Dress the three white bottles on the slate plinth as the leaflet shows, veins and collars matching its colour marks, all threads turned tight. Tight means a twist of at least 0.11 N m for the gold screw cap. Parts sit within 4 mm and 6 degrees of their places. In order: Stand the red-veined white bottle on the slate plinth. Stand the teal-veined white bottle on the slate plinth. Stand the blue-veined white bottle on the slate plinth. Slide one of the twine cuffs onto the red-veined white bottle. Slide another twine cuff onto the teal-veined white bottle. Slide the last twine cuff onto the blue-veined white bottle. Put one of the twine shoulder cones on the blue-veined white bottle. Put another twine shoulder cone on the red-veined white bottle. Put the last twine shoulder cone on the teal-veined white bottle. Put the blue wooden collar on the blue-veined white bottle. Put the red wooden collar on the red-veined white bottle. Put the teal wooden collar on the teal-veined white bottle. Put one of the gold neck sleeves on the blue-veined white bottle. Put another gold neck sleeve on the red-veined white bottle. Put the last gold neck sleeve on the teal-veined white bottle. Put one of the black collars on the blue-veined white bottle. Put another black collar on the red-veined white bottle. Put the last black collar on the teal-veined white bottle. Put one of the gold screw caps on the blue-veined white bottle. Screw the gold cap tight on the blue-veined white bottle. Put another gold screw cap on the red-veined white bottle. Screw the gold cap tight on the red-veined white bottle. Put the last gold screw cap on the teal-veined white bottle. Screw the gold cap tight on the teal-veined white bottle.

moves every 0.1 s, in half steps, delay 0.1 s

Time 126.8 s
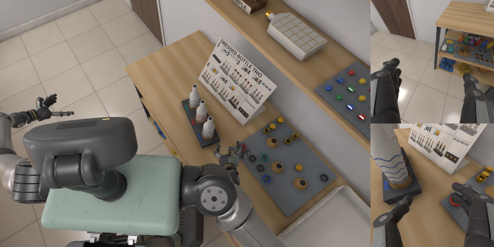C564 R550765344511554584599486496081t500450645i523548647m500549647r477601631e572691222 L319766408548557567578506438126t500576645i523426646m500427647r477426647e328692307

hold
hold
Rt500496501i500504500m500504500r500499500
Rt500488502i500511501m500512501r500492506
Rt500480501i500516501m500520500r500482511
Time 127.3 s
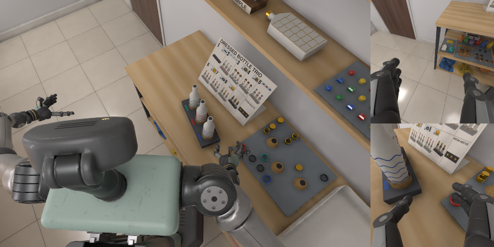C564 R550765344511554584599486496085t500448645i523550647m500550647r477599633e572691222 L319766408548557567578506438126t500576645i523426646m500427647r477426647e328692307

Rt500481500i500517500m500521499r500478512
Rt500483498m500514499
Rt500491498i500510499m500507499
Ri500507499
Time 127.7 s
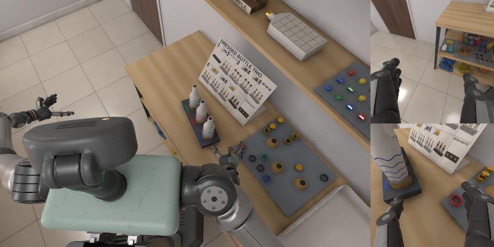C564 R550765344511554584599486496126t500427646i523568647m500573647r477576646e572691222 L319766408548557567578506438126t500576645i523426646m500427647r477426647e328692307

Rm500501500r500498501
R506500497t500501500i500498500m500498500r500497501
R525498491495498497500t500505500i500493500m500495500r500494500
R543496485488494495500t500508500i500490500m500491500r500491500
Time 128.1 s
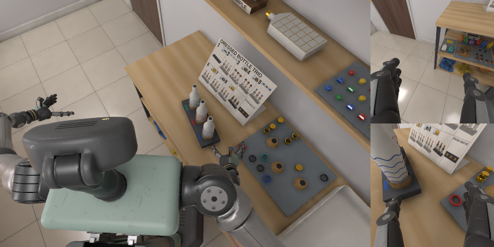C564 R551765344511554583599485497126t500426645i523572647m500573647r477573647e572691222 L319766408548557567578506438126t500576645i523426646m500427647r477426647e328692307

R550494484483492493500t500510500i500490500m500490500r500490500
R550492484481492493500t500510500i500490500m500490500r500490500
R546490488481492493500t500508500i500489500m500489500r500489500e498472480
R546490488481490490500t500507500i500489500m500489500r500489500e455508449
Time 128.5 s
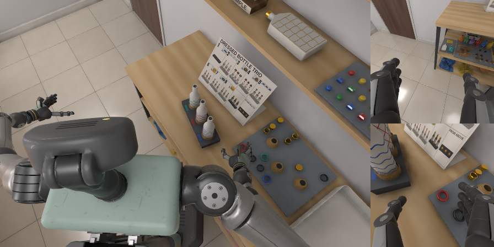C564 R561764341509564576598480505106t500437645i523559647m500560647r477561647e583679227 L320766408548557567578506438126t500576645i523426646m500427647r477426647e328692307

R558484481477488489500t500506500i500489500m500489500r500489500e461508460
R568480480472484490500t500507500i500489500m500489500r500489500e492494488
R575480479467482490500t500507500i500496500m500491500r500490500e519486512
R589480477461478489500t500508500i500496500m500496500r500496500e540480536
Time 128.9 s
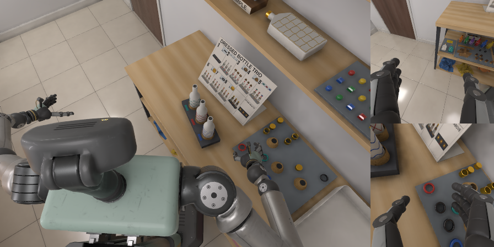C564 R575761336508577564595475519086t500444646i523547647m500547647r477548647e577679219 L319766408548557567578506438126t500576645i523426646m500427647r477426647e328692307

R602482473457474488500t500509500i500497500m500497500r500497500e551482554
R608488471455472489500t500501500i500499500m500500499r500499500e553492568
R611494471454470493500t500502500i500497500m500496500r500496500e553500581
R605508471453470496500t500500499i500499500m500499500r500499500e556496595
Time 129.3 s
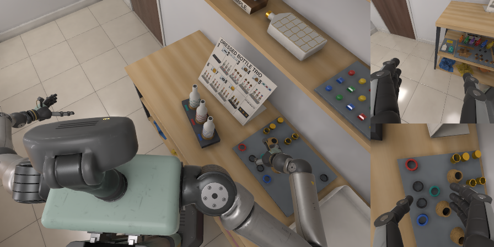C564 R597758329505592538587477544077t500450646i523544647m500544647r477544647e585676228 L320766408548557567578506438126t500576645i523426646m500427647r477426647e328692307

R592524474453468496500t500504499e562468608
R569540481456468499500t500502500m500499500r500500499 L501498499
R546548488462474499500t500507500i500496500m500497500r500497500
R525542491477484499500t500501500i500499500m500501500r500501500
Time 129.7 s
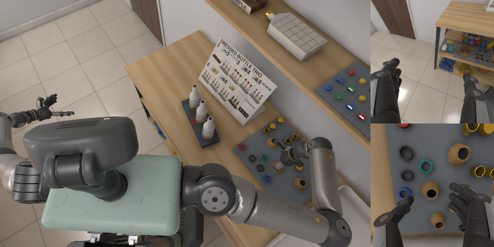C564 R614764324500600507574495567073t500452645i523543647m500542647r477543647e597670249 L320766408548557567578506438126t500576645i523426646m500427647r477426647e328691307

R510532493492494500500t500501500m500501500r500500501e511488539
R500518494t500501500i500502500r500501500e502502514
Re501502507
Ri500501500
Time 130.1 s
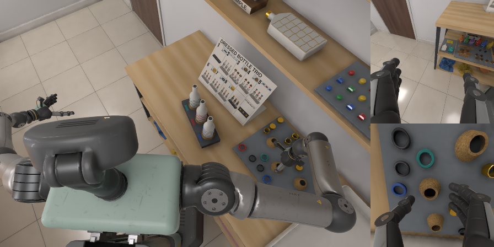C564 R616770324500600500570500571071t500454645i523542647m500543647r477542647e601666260 L320766408548557567578506438126t500576645i523426646m500427647r477426647e328691307

hold
hold
hold
R497498497
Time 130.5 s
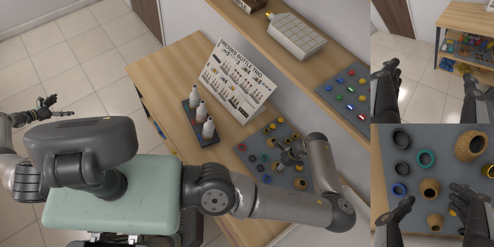C564 R616771324500600500570500571070t500455645i523543647m500543647r477542647e601666260 L320766408548557567578506438126t500576645i523426646m500427647r477426647e328691307

R496498498
L500498497
hold
hold
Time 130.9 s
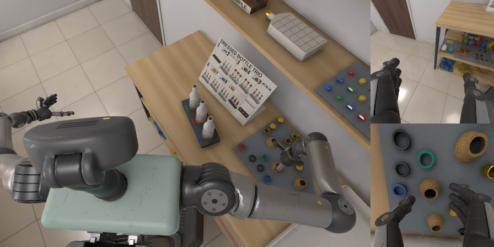C564 R615770324500600500570500571070t500455645i523543647m500543647r477542647e601666260 L320766408548557567578506438126t500576645i523426646m500427647r477426647e328691307

R498514491
R496528487499498499500
R498536489
R500538497500500500500t500501500i500498500m500498500r500498500
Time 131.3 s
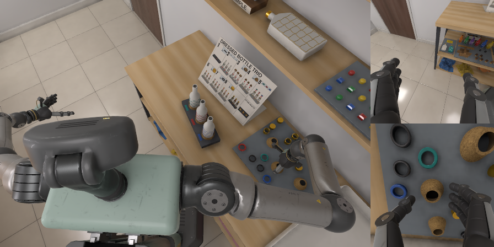C564 R615775323500600500570500572070t500455645i523543647m500543647r477542647e601667260 L320766408548557567578506438126t500576645i523426646m500427647r477426647e328692307

R500530497t500505500i500495500m500495500r500495500
R501518499t500508500i500492500m500491500r500492500
R500508497t500511500i500489500m500489500r500489500
R500502497t500512500i500489500m500489500r500489500
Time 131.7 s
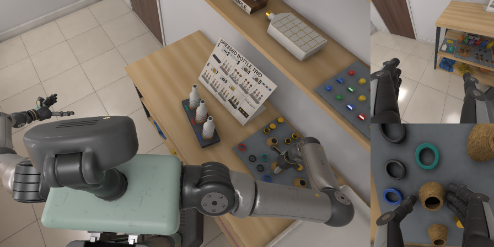C564 R615781323500600500570500571060t500459645i523538647m500537647r477537647e601667263 L320766408548557567578506438126t500576645i523426646m500427647r477426647e328691307

Rt500505500i500495500m500495500r500495500
Rt500501500i500499500m500499500r500499500
R499494499t500503499i500500499m500497499r500500499
R499472499t500507498i500498499m500495499r500498499
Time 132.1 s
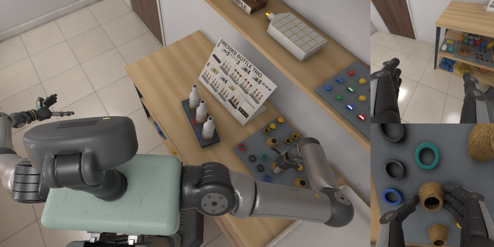C564 R615781322500600500570500571051t500464646i523531647m500533647r477530647e601667263 L320766408548557567578506438126t500576645i523426646m500427647r477426647e328691307

R497450500500496500500t500509498i500496499m500494499r500496499
R487442501500478500500e494506473
R471440504500460500500t500508499i500496500m500492499r500497500e493510474
R444436512500450500500m500490499r500497500
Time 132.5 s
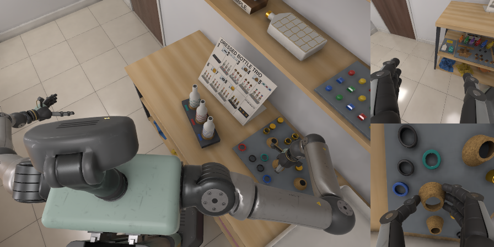C564 R613770323500600500562500579049t500467645i523528646m500533647r477527646e600667259 L320766408548557567578506438126t500576645i523426646m500427647r477426647e328692307

R418432525499446501500t500508499m500490498
R405430534499452501500i500498500m500489498r500498500
R403424541499458501500r500498500
R404424543499466501500m500488498
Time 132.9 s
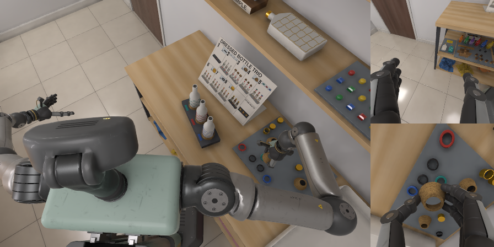C564 R596755329500600500529499596048t500468645i523525646m500533647r477525646e601666258 L320766408548557567578506438126t500576645i523426646m500427647r477426647e328691307

R407424543499470501500
R407422543499472501500t500509499i500498500r500498500
R408424544500474503500
R409426549500476503500
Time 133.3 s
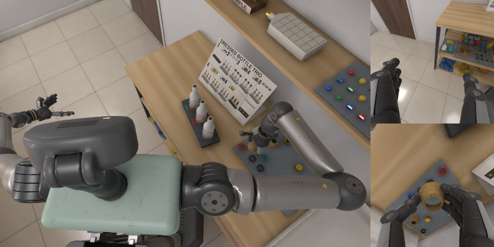C564 R575739339501600500506500600048t500468645i523525646m500533647r477525646e604654273 L320766408548557567578506438126t500576645i523426646m500427647r477426647e328691307

R409424552499476501500e478370608
R412422552499476501500t500508498i500499499m500491498e457346602
R416424551500476503500t500507498i500500499r500499499e441362587
R413426553500474503500m500492499e436394581
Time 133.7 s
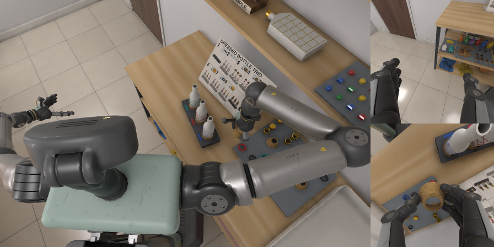C564 R556722350501600500487500599048t500468645i523525646m500533647r477525646e599627295 L320766408548557567578506438126t500576645i523426646m500427647r477426647e328692307

R409430554500474503500t500506499m500489498e433420578
R412438557500472503500t500508498i500499500r500499500e432438574
R420452555500468503500t500509498m500488498e437458567
R435476544501468501500e446476559
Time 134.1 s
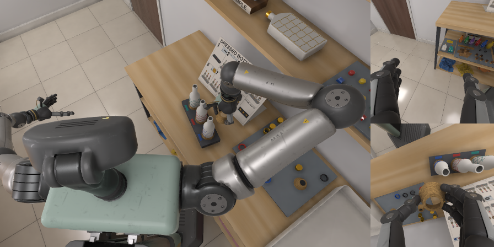C564 R536708362501600500466501594048t500468645i523525646m500533647r477525646e584608311 L319766408548557567578506438126t500576645i523426646m500427647r477426647e328692307

R451500533501468501500r500498500e457490551
R475522517501476501500
R493534504501486501500
R501524499
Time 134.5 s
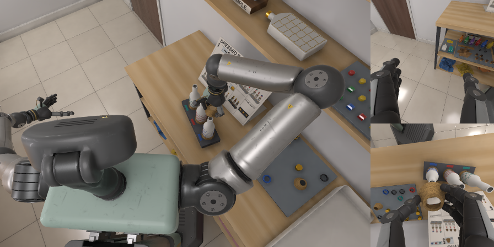C564 R527710369501600500448501585048t500468645i523525646m500533647r477525646e575605322 L319766408548557567578506438126t500576645i523426646m500427647r477426647e328691307

hold
hold
R500498497500500500500
hold
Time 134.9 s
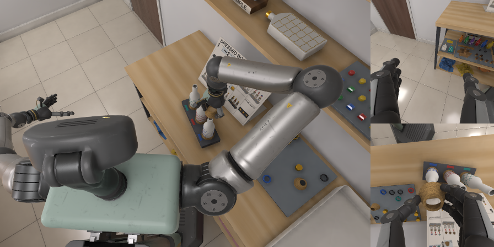C564 R527712369500600500447500585048t500468645i523525646m500533647r477525646e575606323 L320766408548557567578506438126t500576645i523426646m500427647r477426647e328692307

R503502497
R502522496501500501500
R500542494503500503500
R500550492504500504500
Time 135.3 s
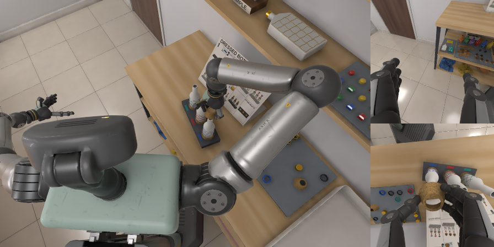C564 R526715369500600500447500584048t500468645i523525646m500533647r477525646e575607324 L319766408548557567578506438126t500576645i523426646m500427647r477426647e328691307

R500550492
R502550493503500500500
R500548497503500500500
R500540497
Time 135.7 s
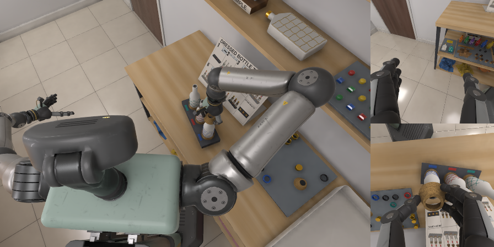C564 R526727368499600502447497585048t500468645i523525646m500533647r477525646e576612327 L320766408548557567578506438126t500576645i523426646m500427647r477426647e328692307

R502530496
R503526497
R503526497
R503536497
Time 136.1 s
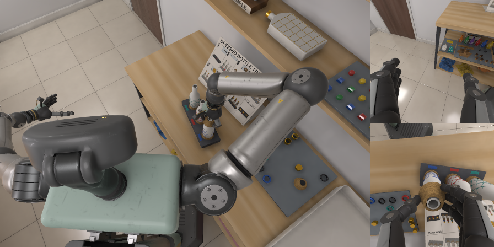C564 R526734368499600503447497585048t500468645i523525646m500533647r477525646e575616330 L319766408548557567578506438126t500576645i523426646m500427647r477426647e328691307

R501548499
R500550497
R503548497t500506499m500491498
R503532497t500502500m500497500r500499500
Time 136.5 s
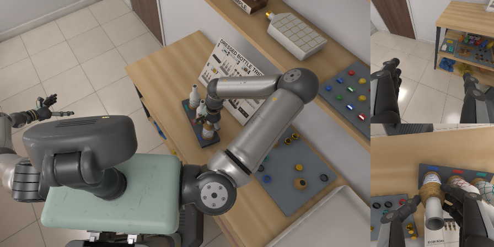C564 R526744368499600502447497584048t500468645i523525646m500533647r477525646e574622334 L319766408548557567578506438126t500576645i523426646m500427647r477426647e328691307

R502514496t500499500i500501500m500501500r500501500
R500504497
Rt500499500i500502500m500501500r500502500
Rt500499500i500502500m500501500
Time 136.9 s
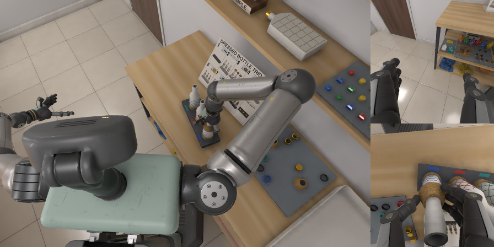C564 R526747368499600503447497584051t500466645i523525646m500535647r477526646e573624336 L319766408548557567578506438126t500576645i523426646m500427647r477426647e328691307

Rt500497500i500504500m500503500r500504500
Rt500493499i500509500m500507499r500510500
Rt500490499i500511500m500508499r500514500
Rt500492500i500509501m500505500r500510501
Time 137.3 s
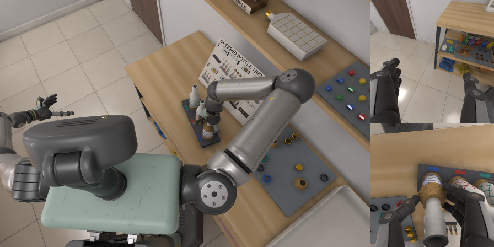C564 R526748368499600503447497584058t500463645i523531646m500539647r477531646e573625336 L319766408548557567578506438126t500576645i523426646m500427647r477426647e328692307

Rt500497500i500506501m500501500r500505500
R501496499t500501500m500497500r500501500
Rt500502500
hold
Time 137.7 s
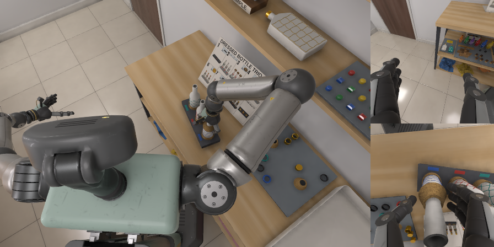C564 R526747368499600503447497584065t500458645i523538647m500541647r477539647e573625336 L319766408548557567578506438126t500576645i523426646m500427647r477426647e328692307

R500498497
hold
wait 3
Re504508499
R504500499
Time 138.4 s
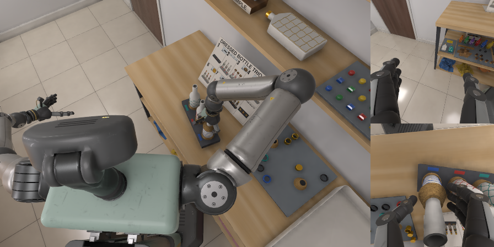C564 R526747368499600503447497584063t500459645i523539647m500539647r477539646e573624336 L319766408548557567578506438126t500576645i523426646m500427647r477426647e328691307

R506500497
hold
hold
hold
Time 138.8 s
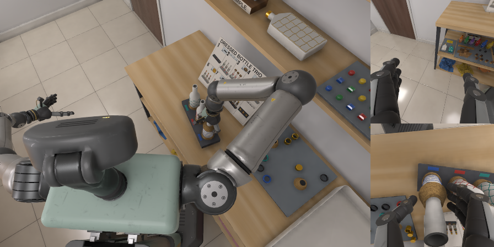C564 R526747368499600503447497585063t500459645i523539647m500539647r477539646e574625335 L319766408548557567578506438126t500576645i523426646m500427647r477426647e328692307

R501480499
R501458499
R502438496
R502424496
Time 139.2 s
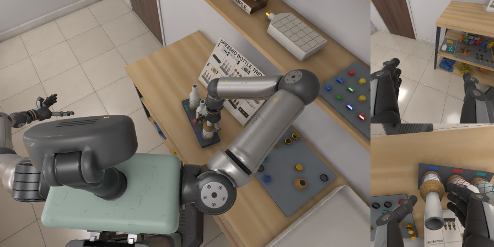C564 R526741368499600503447497585063t500459645i523539647m500539647r477539646e575623334 L319766408548557567578506438126t500576645i523426646m500427647r477426647e328692307

R501426499
R501432499
R501448499
R501468499
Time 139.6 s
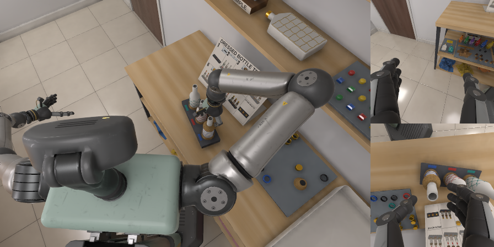C564 R526726368498600503447496584063t500459645i523539647m500539647r477539646e576614327 L319766408548557567578506438126t500576645i523426646m500427647r477426647e328692307

R501482499
hold
hold
hold
R503500497
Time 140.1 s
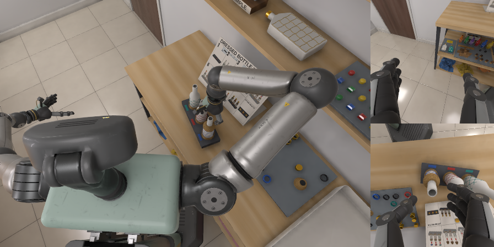C564 R526723368499600503447497585063t500459645i523539647m500539647r477539646e576611325 L319766408548557567578506438126t500576645i523426646m500427647r477426647e328692307

R506498497
R510496499500502500500
R513494499501504501500
R518490500503506500500
R523488498503506500500
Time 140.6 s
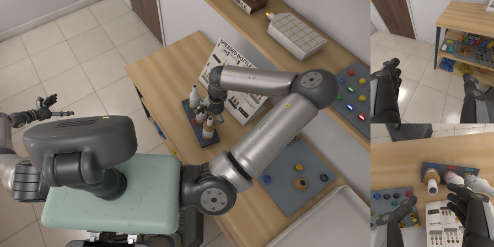C564 R528722368498600503448496585063t500459645i523539647m500539647r477539646e578611324 L319766408548557567578506438126t500576645i523426646m500427647r477426647e328692307

R527486500503508500500
R530484500503510500500e511492479
R533482500504512502500e511488474
R536482498504512502500e516492470
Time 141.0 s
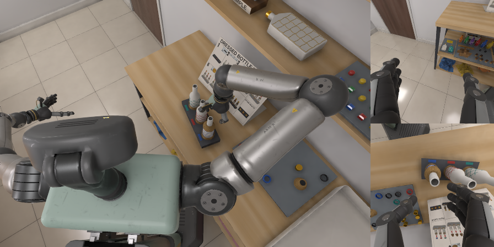C564 R533719369498600505453495588063t500459645i523539647m500539647r477539646e581610319 L319766408548557567578506438126t500576645i523426646m500427647r477426647e328692307

R538480498504512502500e519496464
R540480497505514503500e519498461
R540480494505516503500e522500459
R540478494505516506500e524502455
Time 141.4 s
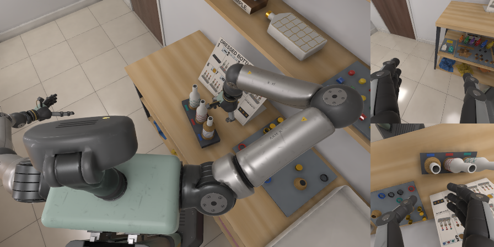C564 R541715369497600509462491592063t500459645i523539647m500539647r477539646e585609311 L320766408548557567578506438126t500576645i523426646m500427647r477426647e328692307

R539480492507516507500e524506452
R536482489505516509500e524510452
R532484488505516509500e524514452
R528484489505516512500e523520450
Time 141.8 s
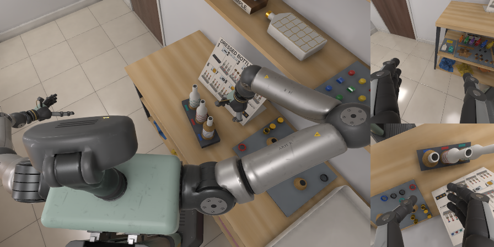C564 R549711367493599514475485596063t500459645i523539647m500539647r477539646e591611299 L320766408548557567578506438126t500576645i523426646m500427647r477426647e328691307

R521488487505516514500e523526450
R515490487506516516500e521534454
R509492489506514516500e522536456
R502494490506512519500e519542459
